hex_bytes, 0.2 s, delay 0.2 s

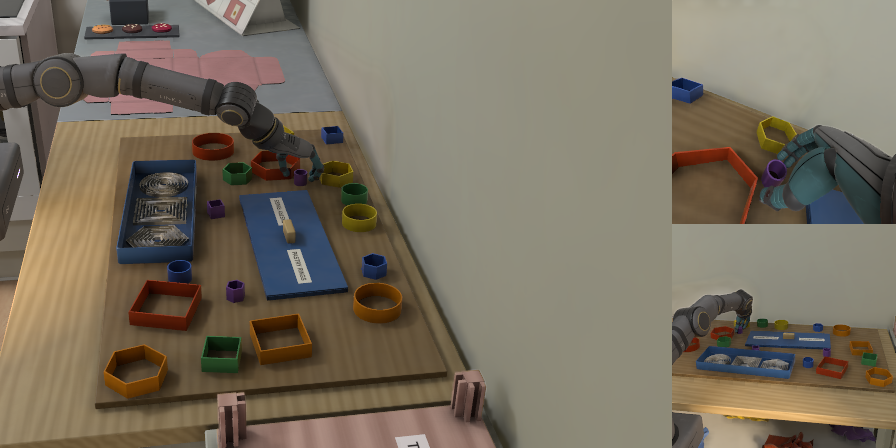R -47 763 1520, 3 93 37, 100 0 -9, 38, tips 13 14 105, 17 64 105, 3 64 106. Base. Camera 1661, 2 50 87, 100 -3 0

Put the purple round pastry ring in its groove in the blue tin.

800800800800800800BD68018238018007D18008007DC801800800800
